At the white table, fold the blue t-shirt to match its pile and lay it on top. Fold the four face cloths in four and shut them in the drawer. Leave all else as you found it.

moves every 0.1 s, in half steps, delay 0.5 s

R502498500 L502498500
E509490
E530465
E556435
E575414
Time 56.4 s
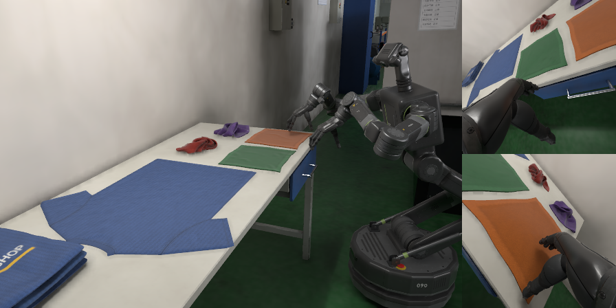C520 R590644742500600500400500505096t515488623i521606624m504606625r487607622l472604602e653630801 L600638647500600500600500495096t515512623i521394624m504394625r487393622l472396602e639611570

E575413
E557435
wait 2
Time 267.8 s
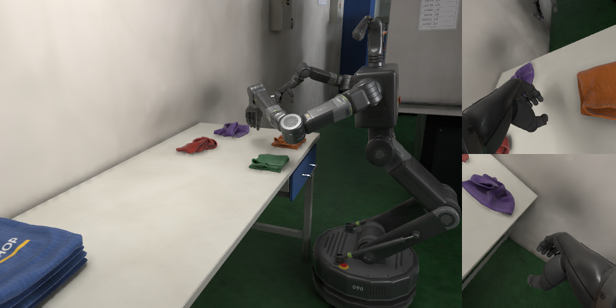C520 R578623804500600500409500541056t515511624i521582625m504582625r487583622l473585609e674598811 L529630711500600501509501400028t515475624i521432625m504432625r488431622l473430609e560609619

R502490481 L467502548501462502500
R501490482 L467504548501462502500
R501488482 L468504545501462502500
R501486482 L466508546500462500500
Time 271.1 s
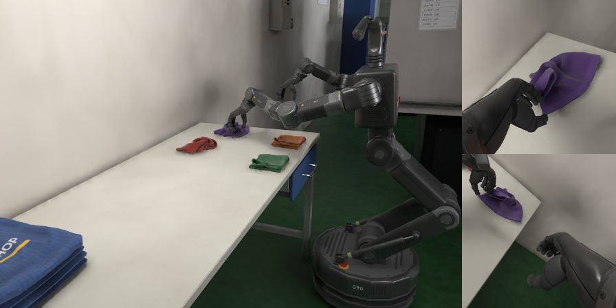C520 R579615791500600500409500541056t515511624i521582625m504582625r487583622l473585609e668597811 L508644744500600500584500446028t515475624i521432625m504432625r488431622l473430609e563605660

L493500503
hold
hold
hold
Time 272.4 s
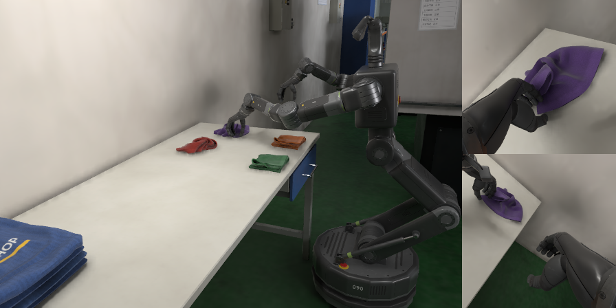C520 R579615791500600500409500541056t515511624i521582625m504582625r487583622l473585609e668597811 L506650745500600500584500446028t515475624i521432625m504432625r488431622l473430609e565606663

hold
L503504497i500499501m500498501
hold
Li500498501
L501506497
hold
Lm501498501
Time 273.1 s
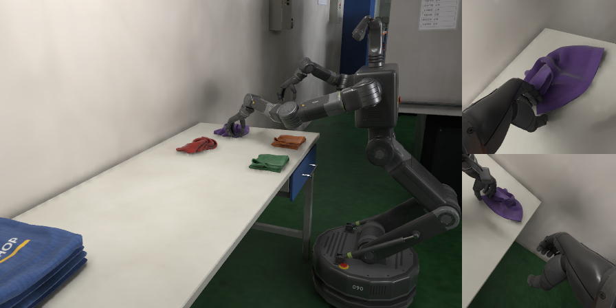C520 R579615791500600500409500541056t515511624i521582625m504582625r487583622l473585609e668597811 L506651745500600500584501446027t515475624i521432625m504432625r488431622l473430609e565606663

Lt500495500i500505500m500504501r500506500l500505500
L499504498i500506500m500504500
L496504500i500506500m500505500r500506500l500505500
L496506500t500496500i500506500m500505500r500506500l500504500
L498504501t500496500i500506500m500504500r500506500l500504500
L498504501t500496500i500506500m500504500r500506500l500504500
L496504500t500496500i500507499m500505500r500506500l500504500
L496504500t500495500i500507500r500506500l500504500
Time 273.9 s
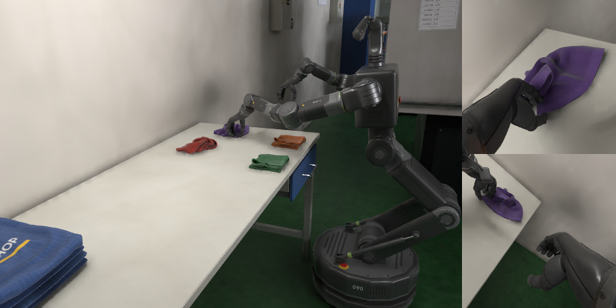C520 R579615791500600500409500541056t515511624i521582625m504582625r487583622l473585609e668597811 L505651746499600500584501446021t515471624i521435626m504435625r487435622l473433609e565606663

L496504500t500495500i500506500m500504501r500506499l500504500
L497504499t500494500i500506499m500504501r500506499l500504500
L497504499t501493499i500505498m500504500r500505500l500504500
Lt501493500m500505500l500504500
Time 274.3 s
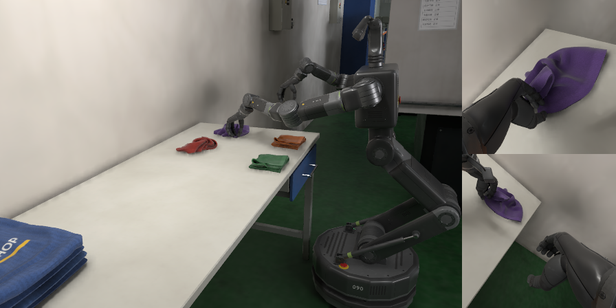C520 R579615791500600500409500541056t515511624i521582625m504582625r487583622l473585609e668597811 L504651747500600500584501446011t515467624i521443626m504440625r487442622l472438609e565605665

Lt501492499m500505500l500505500
L503504497t501492499l500505500
Lt502482493i499506498m500503498l500504500
Lt504468484i498515493m501507495
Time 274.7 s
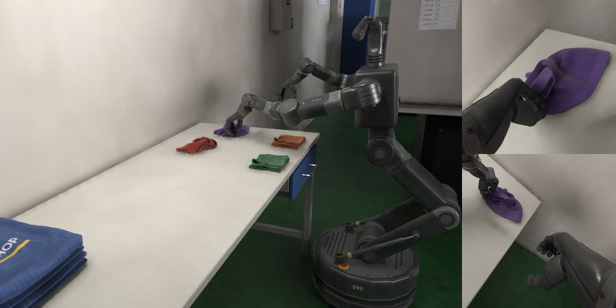C520 R579615791500600500409500541056t515511624i521582625m504582625r487583622l473585609e668597811 L503651747500600500584500446000t514463625i521450626m504447625r487451621l472444609e566603667

Lt507458475i497522489m501510494
L501504497i497523488
Lt507463477
Lm501511494
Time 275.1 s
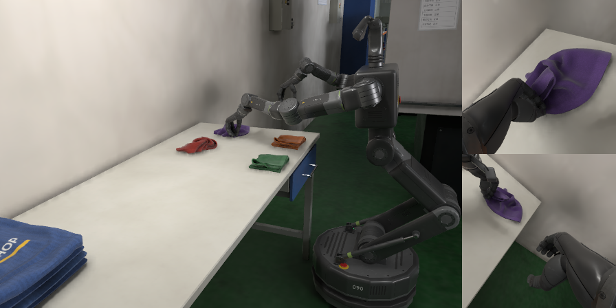C520 R579615791500600500409500541056t515511624i521582625m504582625r487583622l473585609e668597811 L503650747500600500584500446000t514460626i521451625m504451626r487453622l472449609e566603668

Lt507465478
L501496497
L502494495t508465479
L506488493
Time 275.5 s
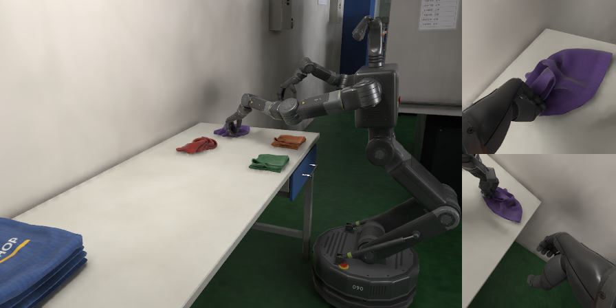C520 R579615791500600500409500541056t515511624i521582625m504582625r487583622l473585609e668597811 L503651747500600500584500446000t513452623i522451625m504451625r487453622l472451609e566603668

L507478492
L508472494
L506476495
L503484497
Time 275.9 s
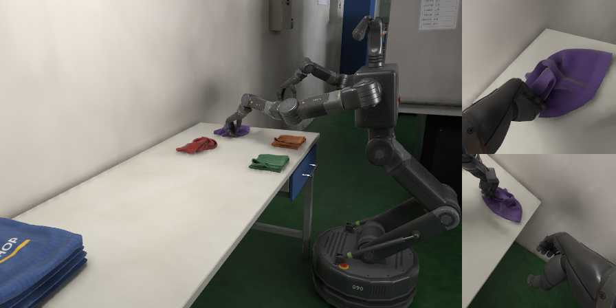C520 R579615791500600500409500541056t515511624i521582625m504582625r487583622l473585609e668597811 L502650748500600500584500446000t513450622i522452625m502452625r487453622l472451609e566603668

L501492497
Lt502507502i499499500m502498500r500498500l500499500
Lt502508502i499498500r500496500l500496500
hold
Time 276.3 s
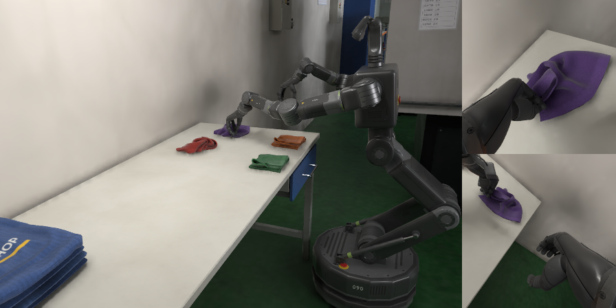C520 R579615791500600500409500541056t515511624i521582625m504582625r487583622l473585609e668597811 L504647747500600500584500446000t513449622i522452625m502452625r487453622l472451609e565603665

Lt503490495i499509497m501503499
Lt503487494i500510496
L503498497500502500500t502491496i500508497m500502499
L505496496503506501500t501502498i500500499m499496500r500495500l500495501
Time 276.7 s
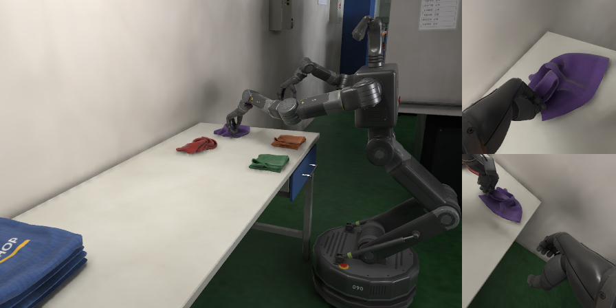C520 R579615791500600500409500541056t515511624i521582625m504582625r487583622l473585609e668597811 L504646747500600500584500446000t513450623i522451625m502451625r487453622l472451609e565602665

L506496495503508503500t500516501i499488501m499489501r500489500l500488501
L506496495502510504500t499524501i500484501m499485501r500484500l500486500
L507498497502510504500t500521502r500489500
L505498498503510503500t500511501i500492500m500491500r500494500l500494499
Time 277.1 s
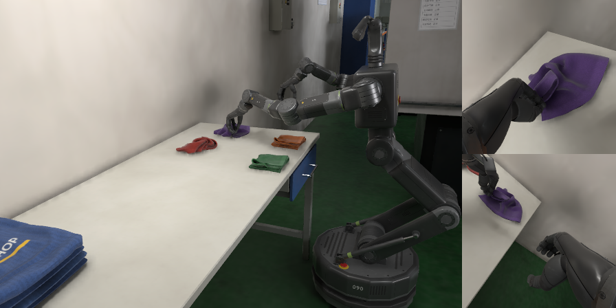C520 R579615791500600500409500541056t515511624i521582625m504582625r487583622l473585609e668597811 L504646747500600500584500446000t514451622i523449626m504450625r487449622l472447609e565603665

L505496498503510503500i499497500
L505494498503510503500m501498500
L505496498502510504500t501500501
L505498496502508504500t501499501
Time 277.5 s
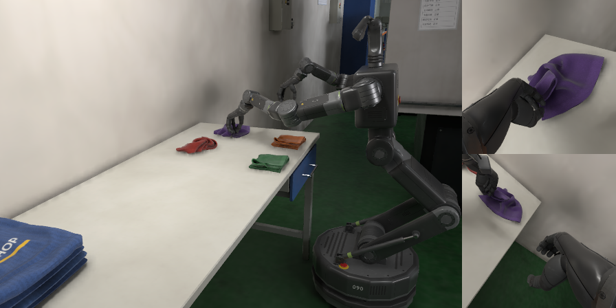C520 R579615791500600500409500541056t515511624i521582625m504582625r487583622l473585609e668597811 L505645746499600501581502442008t514463622i523440626m503441626r487439622l472437610e564604663

L505500498503508501500i499501499
L504504500503508501500m501501499
L501510502503506501500
L499518503
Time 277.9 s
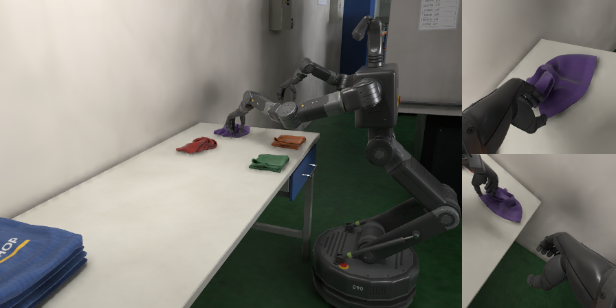C520 R579615791500600500409500541056t515511624i521582625m504582625r487583622l473585609e668597811 L505645746497600503577505436027t514475623i522432626m503432626r487433622l472431609e563606660

L499520503
L500512500
hold
hold
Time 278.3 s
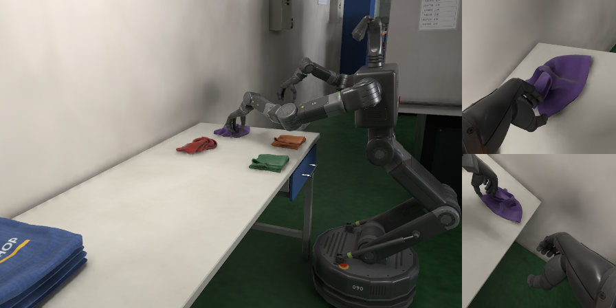C520 R579615791500600500409500541056t515511624i521582625m504582625r487583622l473585609e668597811 L506646747495600505573507432026t515474624i521433626m504433626r487433622l472431609e563607658

L501498497
L501504497
L502506499
L502508499
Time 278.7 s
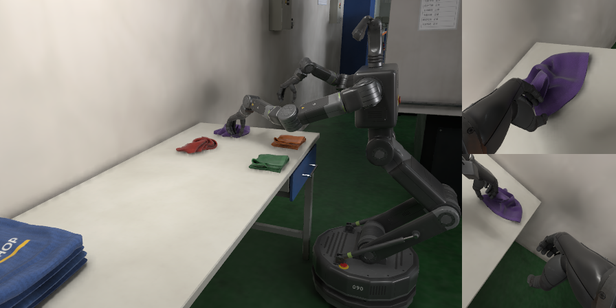C520 R579615791500600500409500541056t515511624i521582625m504582625r487583622l473585609e668597811 L506649747495600505572507431025t515474624i521433625m504434625r487433622l472431609e564608659

L501506497
Lm499499501
L501506497
Lt501499500
hold
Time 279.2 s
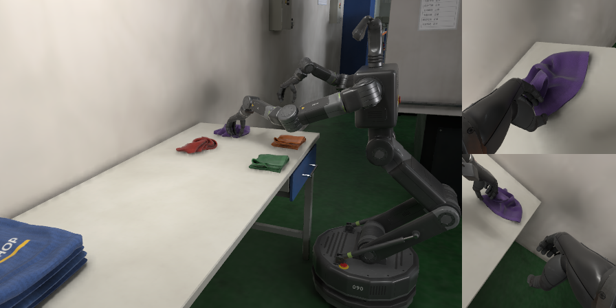C520 R579615791500600500409500541056t515511624i521582625m504582625r487583622l473585609e668597811 L506650747495600506572507431025t515474624i521433625m504434625r487433622l472431609e564609659

hold
Lm500498501
hold
Lt501500501
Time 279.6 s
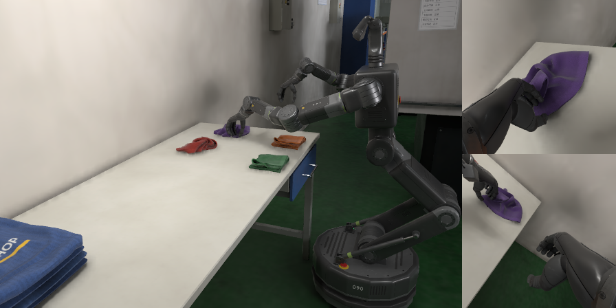C520 R579615791500600500409500541056t515511624i521582625m504582625r487583622l473585609e668597811 L506651748495600506572508431025t514473624i521433625m504434625r487433622l472431609e565609660

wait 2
Lt500496500i500504500m500503500r500505500l501504500
L497506499t500494500i500505500m500505500r500506500l501505500
L496506500t500494500i500505500m500505500r500506500
L496504500t500495500i500505500m500505500r500506500l500504500
L496504502t500495500i500505500m500505500r500506500l500504500
L495504502t500495500i500505500m500505500r500506500l500504500
L495504502t500494500i500505500m500505500r500506500l500504500
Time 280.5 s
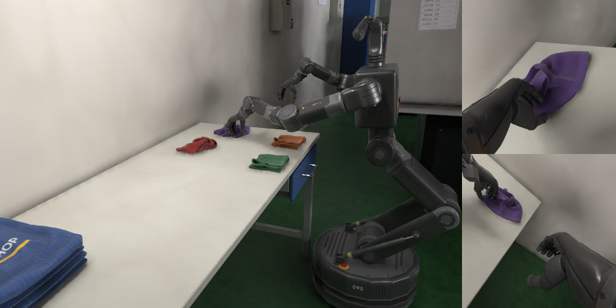C520 R579615791500600500409500541056t515511624i521582625m504582625r487583622l473585609e668597811 L506650748495600506572508431021t515471625i521435625m504435625r487435622l472433609e565609660

L495504502t500494500i500505500m500505500r500506500l500504500
Lt500493499i500505500m500505500r500506500l500504500
L497504499t500492499i500506499m500505500r500506499l500504500
Lt500497499i500507499m500505500l500504500
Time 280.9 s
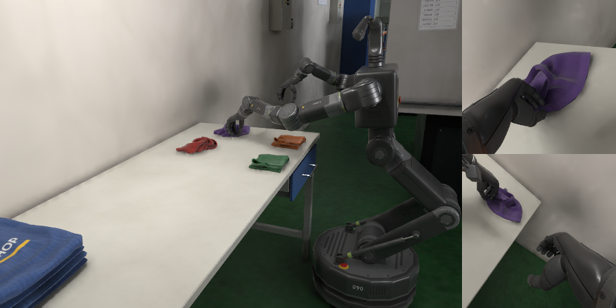C520 R579615791500600500409500541056t515511624i521582625m504582625r487583622l473585609e668597811 L504651749495600506572508431008t515464625i521442625m504441625r487443622l473438609e565608661

Lm500505500l500504500
Lt501493498i499503499m500501499l500506500
Lt503476491i498510495m501505497
L502506495t505462482i498518492m501508495
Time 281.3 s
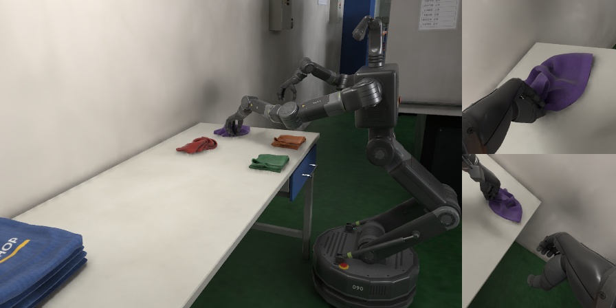C520 R579615791500600500409500541056t515511624i521582625m504582625r487583622l473585609e668597811 L504650750495600506572508431000t514461625i521446626m504447625r487450622l473443609e565606663

Lt506457475i498521489m501511494
hold
Lt508464478i498523488
Lt508467479
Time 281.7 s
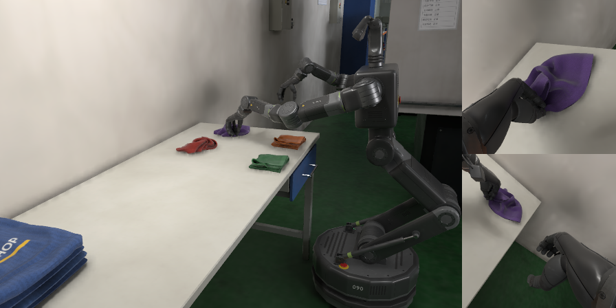C520 R579615791500600500409500541056t515511624i521582625m504582625r487583622l473585609e668597811 L503650750495600506572508431000t514461625i521449626m504449625r487453621l472449609e565606664

hold
L501498497
L501496497
L501494497
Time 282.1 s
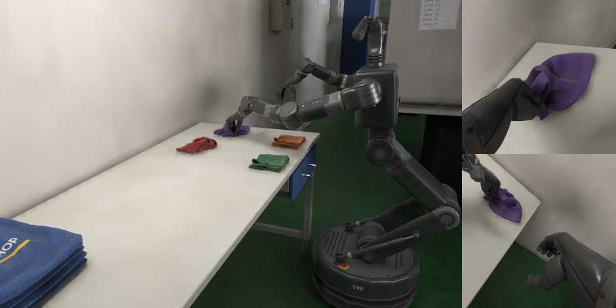C520 R579615791500600500409500541056t515511624i521582625m504582625r487583622l473585609e668597811 L503651750495600506572508431000t513449622i522451625m502451624r487453621l472451609e565606664

L503486497
L503478497498500501500
L501474497
L501474497
L501474497
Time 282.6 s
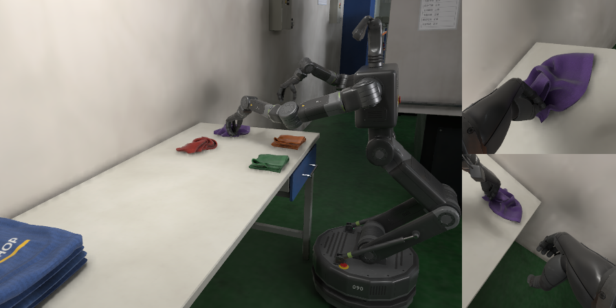C520 R579615791500600500409500541056t515511624i521582625m504582625r487583622l473585609e668597811 L503650750495600505572507431000t513448622i521451625m502451624r487453621l472451609e565606664

L501476497
L501480497
L501486497
Lt503497498i499505498m502502499r500496500l500496500
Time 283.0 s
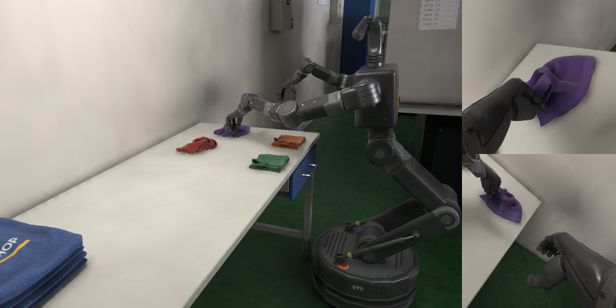C520 R579615791500600500409500541056t515511624i521582625m504582625r487583622l473585609e668597811 L503647750495600504572507431000t513448622i521451625m502451624r487453621l472451609e565605663

Lt502500499i500503499m502501500
Lt502501499i500502499m502501500
Li500504499
Lt500503500i500501500m500499501
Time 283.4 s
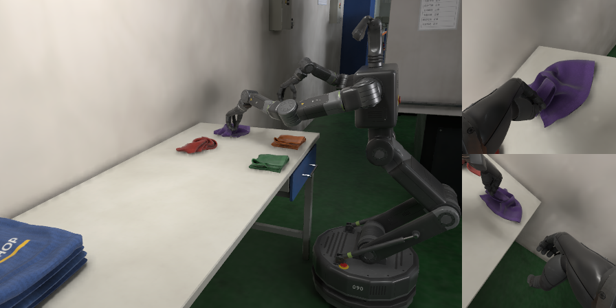C520 R579615791500600500409500541056t515511624i521582625m504582625r487583622l473585609e668597811 L503643750495600505572507431000t513448622i521451625m502451624r487453621l472451609e564603663

hold
Lt499502500
Lt499502500i500501500
hold
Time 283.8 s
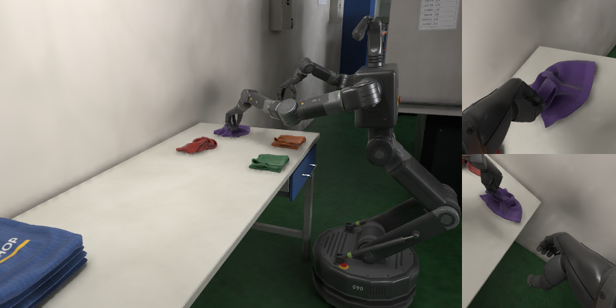C520 R579615791500600500409500541056t515511624i521582625m504582625r487583622l473585609e668597811 L503642750495600504572507431000t514452622i523449626m504451625r487450621l472447609e564603663

Lm499498501
L501496497t499502500i501499500r500499500
L499494498t499510501i502492502m498490502r500492502l498493502
L497494499t499526502i502478503m497476503r500481502l498482502
L497494499t500534501i502470503m498472501r500472500l500473500
L497494499t500527500i501472500m501473500r499479500
L497492499t501515500i499482498m500489499r500490499l501487499
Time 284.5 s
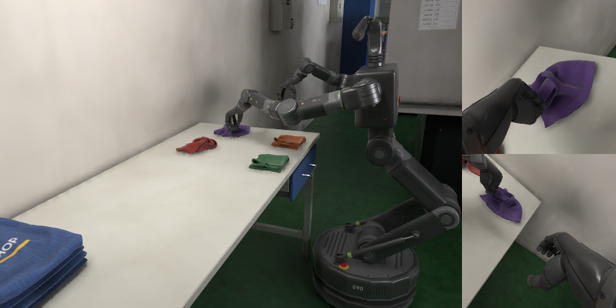C520 R579615791500600500409500541056t515511624i521582625m504582625r487583622l473585609e668597811 L503642750495600504572507431000t513454622i523450626m503451625r487449621l472447609e564603663

L496494500503500501500t501505500i497492497m502495498r501494499l501493499
L496496500
L495498498t501499500i498499499m502499499
L496496500501500502500
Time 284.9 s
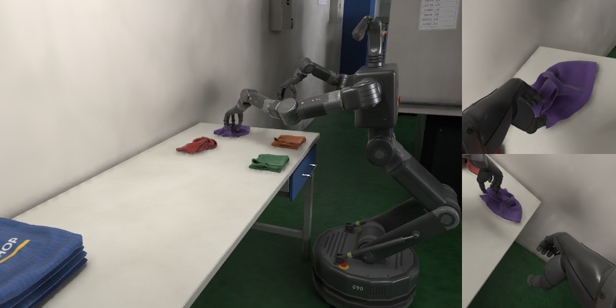C520 R579615791500600500409500541056t515511624i521582625m504582625r487583622l473585609e668597811 L503642750495600504572507431038t513481623i525430629m500426628r487427623l471425611e564602664

L496496500t501499501
L496498500501500502500t501499501i499501499m501501500
L497500499
L497502499503500501500
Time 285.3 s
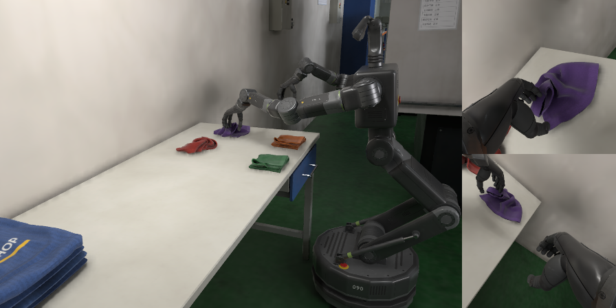C520 R579615791500600500409500541056t515511624i521582625m504582625r487583622l473585609e668597811 L501641750494600505572508431058t513490623i522417627m503417626r488418622l472415609e564602665

L497502499
L497504499
L499502498501500502500
L499500498
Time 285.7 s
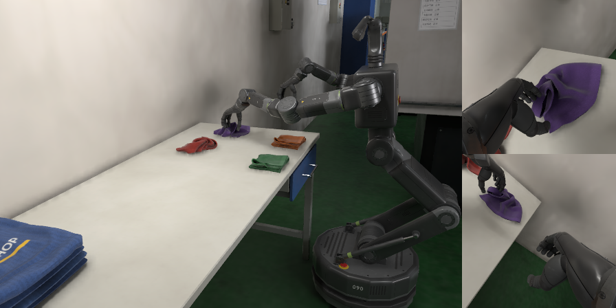C520 R579615791500600500409500541056t515511624i521582625m504582625r487583622l473585609e668597811 L500641751493600506572509431056t514489624i521418626m504418626r488417622l472415609e565601666

hold
hold
hold
hold
